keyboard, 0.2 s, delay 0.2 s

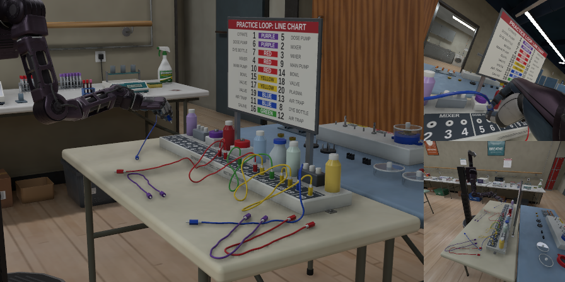R -157 375 2027, 52 79 33, 85 -50 -15, 2, tips 12 29 104, 14 48 105, 5 38 53, -9 36 47, -18 35 43. Base. Camera 526, 0 22 97, 100 0 0

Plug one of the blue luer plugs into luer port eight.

> d39 f1 s25 i7 e9 j3 x1 index 0 -1 -1
